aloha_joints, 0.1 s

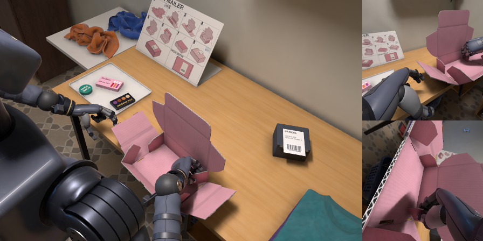R joints -5 23 -28 117 -7 -52 -23, 470 -166 823, 51 -41 -76, 63 78 1, 0, tips 16 38 124, 21 50 124, 4 49 124, -12 50 120, -28 49 109. L joints 41 70 -85 106 -2 5 96, 437 207 845, 0 -57 -82, -91 34 -23, 73, tips 15 -3 125, 23 -90 125, 6 -91 125, -10 -40 66, -22 -39 60. Torso joints 752. Base. Camera -72 -449 1752, 58 37 -73, 57 -82 4
[0.716, 1.222, -1.486, 1.850, -0.042, 0.086, 1.674, 0.76, 0.015, -0.003, 0.125, 0.023, -0.090, 0.125, 0.006, -0.091, 0.125, -0.010, -0.040, 0.066, -0.022, -0.039, 0.060, -0.095, 0.409, -0.489, 2.038, -0.122, -0.912, -0.409, 0.00, 0.016, 0.038, 0.124, 0.021, 0.050, 0.124, 0.004, 0.049, 0.124, -0.012, 0.050, 0.120, -0.028, 0.049, 0.109, 0.752, 0.000, 0.000, 0.000]

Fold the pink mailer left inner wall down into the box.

[0.468, 1.149, -1.242, 1.929, -0.060, -0.090, 1.599, 0.76, 0.015, -0.003, 0.125, 0.023, -0.091, 0.125, 0.006, -0.090, 0.125, -0.010, -0.040, 0.067, -0.021, -0.040, 0.059, -0.098, 0.410, -0.486, 2.017, -0.114, -0.899, -0.403, 0.00, 0.026, 0.065, 0.111, 0.020, 0.041, 0.121, 0.005, 0.034, 0.115, -0.013, 0.049, 0.119, -0.028, 0.049, 0.109, 0.751, 0.000, 0.000, -0.001]
